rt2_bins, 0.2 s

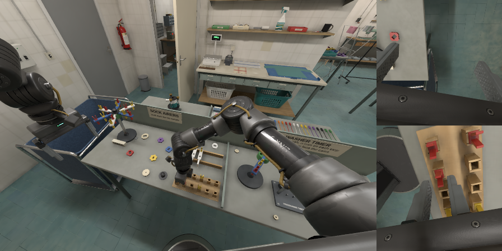R 426 -14 951, 0 0 -100, 92 -39 0, 24. L 449 354 1270, 0 0 -100, -81 59 0, 110. Base. Camera 132 -8 1624, 72 -7 -69, -10 -99 0

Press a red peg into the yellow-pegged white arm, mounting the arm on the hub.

0 128 128 116 128 128 128 199 128 128 128 128 128 128 0 128 128 128
